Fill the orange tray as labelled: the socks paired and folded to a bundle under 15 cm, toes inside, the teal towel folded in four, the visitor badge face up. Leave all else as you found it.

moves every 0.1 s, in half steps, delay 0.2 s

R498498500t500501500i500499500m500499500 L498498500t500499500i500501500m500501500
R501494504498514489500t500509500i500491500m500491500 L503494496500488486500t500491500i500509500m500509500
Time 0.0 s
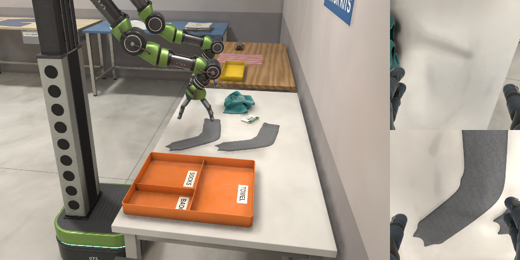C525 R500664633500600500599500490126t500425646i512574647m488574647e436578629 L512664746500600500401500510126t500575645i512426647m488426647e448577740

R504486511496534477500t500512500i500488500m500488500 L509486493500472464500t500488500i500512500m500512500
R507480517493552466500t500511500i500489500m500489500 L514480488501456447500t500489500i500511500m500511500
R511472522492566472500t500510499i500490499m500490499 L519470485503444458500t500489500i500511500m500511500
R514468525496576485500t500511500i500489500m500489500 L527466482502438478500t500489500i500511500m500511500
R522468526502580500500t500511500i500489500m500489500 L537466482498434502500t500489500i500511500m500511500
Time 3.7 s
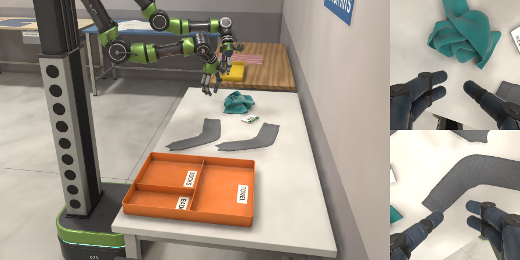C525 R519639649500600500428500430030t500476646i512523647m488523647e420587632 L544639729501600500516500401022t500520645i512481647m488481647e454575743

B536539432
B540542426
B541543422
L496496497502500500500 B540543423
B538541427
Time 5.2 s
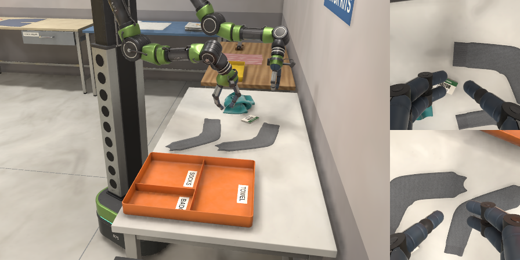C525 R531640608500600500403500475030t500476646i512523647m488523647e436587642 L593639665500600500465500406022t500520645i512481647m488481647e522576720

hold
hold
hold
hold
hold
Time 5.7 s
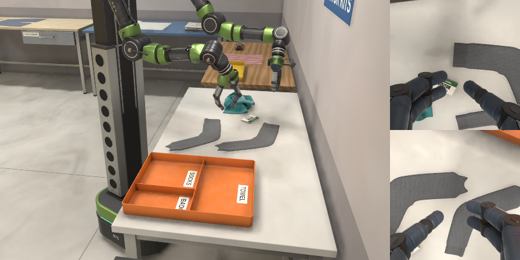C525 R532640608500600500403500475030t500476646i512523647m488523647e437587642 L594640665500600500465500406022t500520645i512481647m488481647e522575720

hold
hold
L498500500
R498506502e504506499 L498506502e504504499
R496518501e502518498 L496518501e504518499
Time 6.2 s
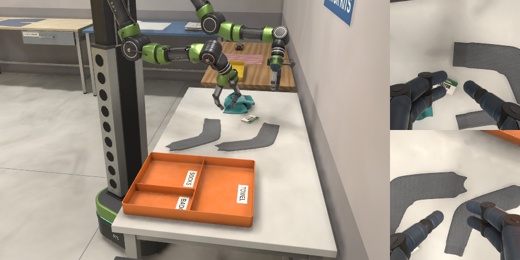C525 R532640608500600500403500475030t500476646i512523647m488523647e437587642 L593640665500600500465500406022t500520645i512481647m488481647e522575720

R496534501e502536498 L496534501e504534499
R498548500e504546499 L498548500e505544497
R498562500e505552497 L498560500e507548497
R498562500e504552499 L498560500e507548497
R498558502e502550498 L498556502e504548499
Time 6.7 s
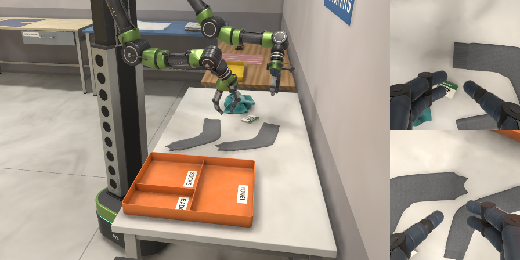C525 R532647608500600500403500475030t500476646i512523647m488523647e437592642 L593647665500600500465500406022t500520645i512481647m488481647e522580720

R498552502e504550499 L498550502e504548499
R498550502e504550499 L498548502e504548499
R498550500e505550497 L498548500e505548497
R498548500e505550497 L498548500e505548497
R498550500e504550499 L498550500e505548497
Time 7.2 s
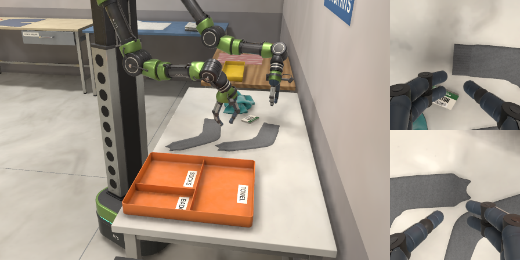C525 R532659608500600500403500475030t500476646i512523647m488523647e437604642 L593659665500600500465500406022t500520645i512481647m488481647e522592720

R498550500e502550498 L498552502e504548499
R498550502e502550498 L496550501e502548498
R498548502e502550498 L496546501e502548498
R498546502e504550499 L496544499e502548498
R498540500e504550499 L498538500e504548499
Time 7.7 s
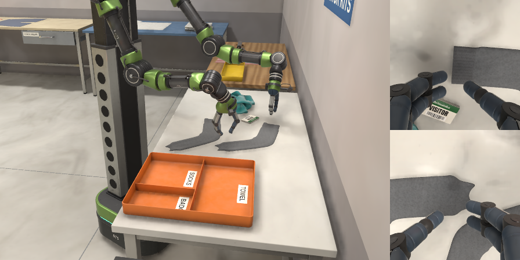C525 R532671608500600500403500475030t500476646i512523647m488523647e437615642 L593671665500600500465500406022t500520645i512481647m488481647e522603720

R498528500e505540497 L498528500e504538499
hold
hold
hold
hold
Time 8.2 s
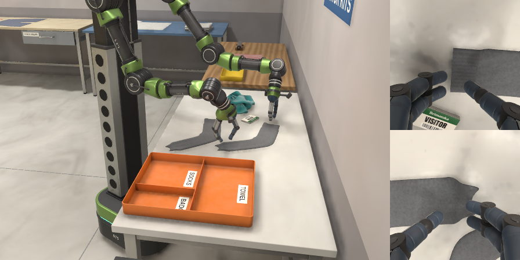C525 R532677608500600500403500475030t500476646i512523647m488523647e437625642 L593677665500600500465500406022t500520645i512481647m488481647e522613720

hold
hold
R496514497 L499514496500498500500
R497530493 L499530492
R495538491 L500538490
R497536491 L499534492498498498500
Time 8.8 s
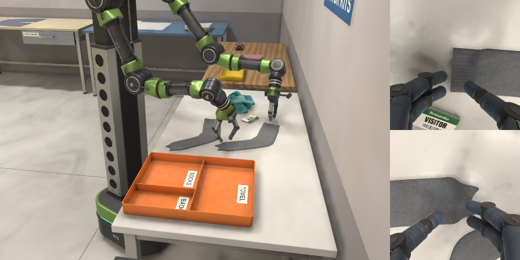C525 R532678608500600500403500475030t500476646i512523647m488523647e437624642 L593678665500600500465500406022t500520645i512481647m488481647e522612720

R497528495 L499526496
R496520499 L498520500
R498514502 L498514500500500500500
R498512502 L498512502
R498510502 L498508502
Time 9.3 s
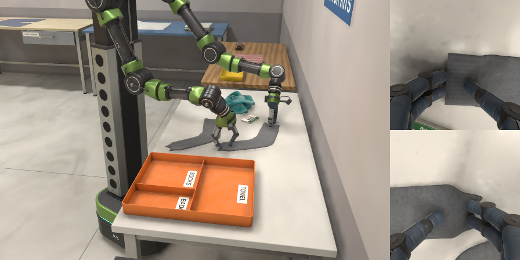C525 R532685607500600500403500475030t500476646i512523647m488523647e437624641 L593685663500600500466500406022t500520645i512481647m488481647e523611719

hold
Rt500499500
Lt500501501
hold
Rt500503500i500496500m500496500 Lt500498501i500504500m500504500
Rt500504500i500495500m500495500 Lt500496501i500505500m500505500
Li500505500m500505500
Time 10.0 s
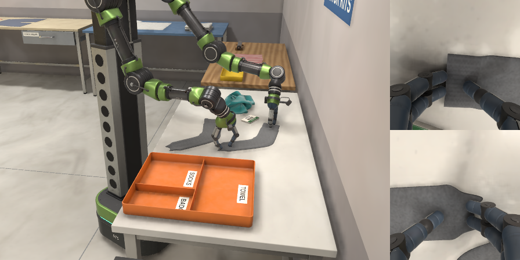C525 R532686607500600500403500475030t500476645i512523647m488523647e438624641 L593686663500600499466499406021t500519645i512481647m488481647e524610718

Rt500504500i500495500m500496500 Lt500495500i500505500m500505500
Rt500504500i500496500m500496500 Lt500495500i500505500m500505500
Ri500496500m500496500 Lt500495500i500505500m500505500
Rt500503501i500496501m500496501 Li500506500m500506500
Rt500503501i500496501m500496501 Lt500496501i500506500m500506500
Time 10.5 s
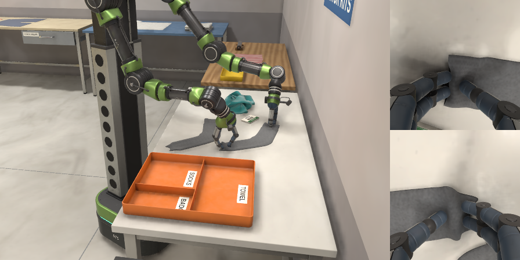C525 R532686607500600500403500475018t500481645i512516646m488517646e438624641 L594686663500600499466499406009t500513645i512488647m488488647e525610718

Rt500503500i500496500m500496500 Li500506500m500506500
R496510501t500505500i500495500m500495500 Lt500499501i500506500m500506500
Ri500495500m500495500 Lt500502500i500506499m500506499
Rt500504500i500495500m500496500 Lt500492496i500507496m500508496
Rt500504500i500495500m500495500 Lt500483492i500513493m500513493
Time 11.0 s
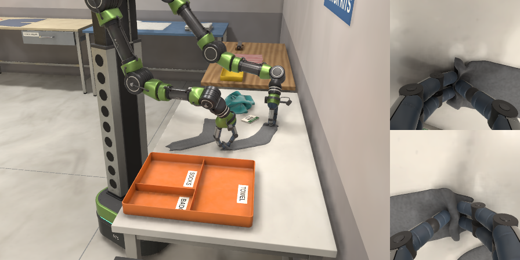C525 R532686607501600500403500475008t500486645i512510646m488510646e438624641 L594686663500600499466499406000t500509646i512495648m488494648e524610718

Rt500504500i500495500m500496500 Lt500477489i500516491m500517491
Rt500501500i500496500m500496500
Rt500499500i500495500m500495500
Rm500495500
Rt500505498i500497498m500497498
Rt500514494i500491495m500492495
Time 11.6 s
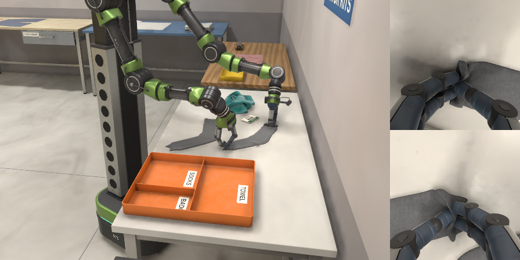C525 R532685607500600500403500475000t500488645i512503647m488504647e438624641 L594686663500600499466500406000t500507644i512497646m488497647e524610718

Rt500521490i500486492m500486492
Rt500521489i500485492m500485492
hold
Rt500520490
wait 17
R490472500 L487470504502498500500
R482436499500498502500 L477434504
R480402497 L469402503
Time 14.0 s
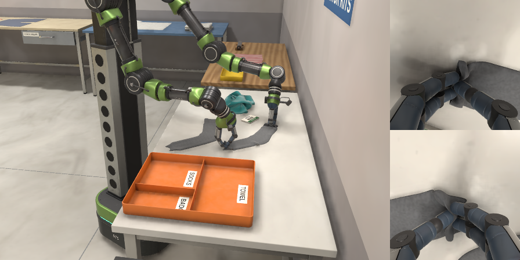C525 R532686607501600500403500475000t500490644i512502646m488502645e438624641 L594686663500600499466500406000t500507644i512497646m488497647e524610718

R476394498500496500500 L465394504500496500500
R470402497502494500500 L455402505500494500500
R463418494502492502500 L444416505502492500500
R451440490500488502500 L424438504502490500500
R439458486500484502500 L406458507502486502500
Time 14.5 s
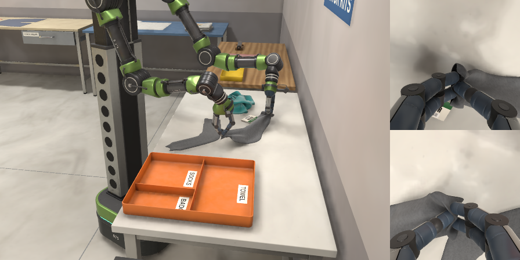C525 R528668606500600500404500473000t500490644i512502646m488502645e435625642 L588668664501600500468500405000t500507645i512497646m488497647e517617721

R427478486500480500500 L387478510500482502500
R419488485500478500500 L373490509500480502500
R413498486500476500500 L367498510500480500500
R415502484500478502500 L369502511502480500500
R419510485502482502500 L375510510500484500500
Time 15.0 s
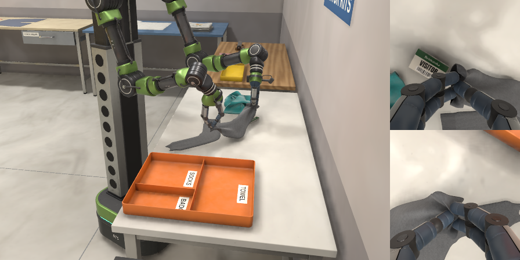C525 R515660604500600500408500462000t500490644i512502646m488502645e428627642 L568659665500600500479500402000t500507645i512497646m488497647e500625727

R423518485502486502500 L383518509500488502500
R428532492 L395532511
R435542499 L408540515
R441552513 L423550522
R448554520 L437556526
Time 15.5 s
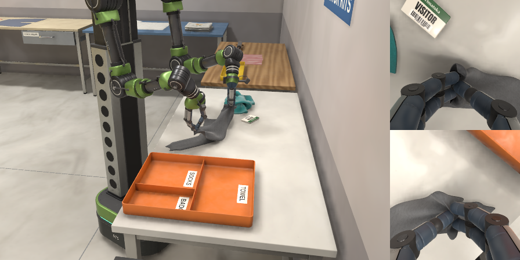C525 R498662600500600500413500450000t500490644i512502646m488502645e419630645 L541662667500600500490500401000t500507645i512497646m488497647e479631738

R451558528 L446560530
R453558529 L450560530
R453558529 L454558531
R457552527 L457554527
R464546524 L464546524
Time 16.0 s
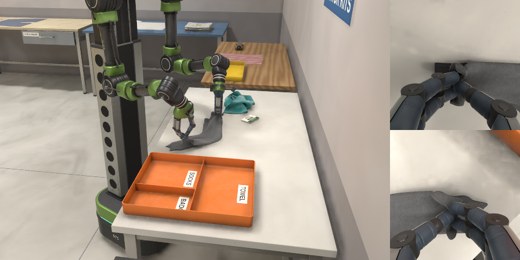C525 R486674604499600500414500450000t500490644i512502646m488502645e409632653 L527674673500600500490500400000t500507645i512497646m488497647e467632749

R470538519 L471538517
R482526513 L482524511
R491512507 L491512507
hold
hold
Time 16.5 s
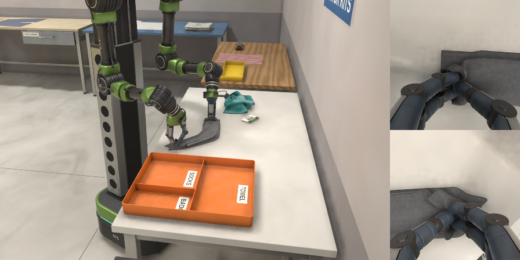C525 R479684609499600500414500450000t500490644i512502646m488502645e402632660 L520684677500600500490500400000t500507645i512497646m488497647e461631756

hold
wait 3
R502500500 L500500500
hold
hold
hold
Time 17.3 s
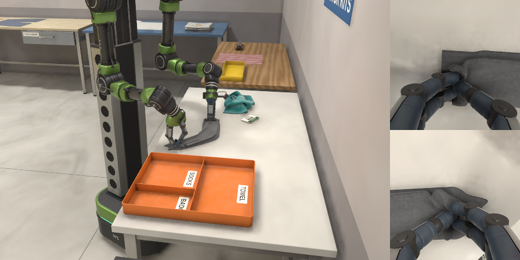C525 R479685609499600500414499450000t500490644i512502646m488502645e401632660 L520684678500600500490500400000t500507645i512497646m488497647e460631756

hold
R498496502t500516492i500489494m500490495 L500498502t500484491i500513493m500513493
R500494502t500502497i500504498m500505499 L500496502t500498497i500499498m500499498
R500492502498500498500t500486501i500520501m500521501 L500494500t500514501i500483500m500483500
R500492502t500480501i500524501m500525501 L500492500t500520501i500482500m500483500
R498490502t500480502i500524501m500523501 L498492500t500520502i500478501m500479501
R498486502t500489501i500513500m500512501 L498486502t500511500i500488500m500488500
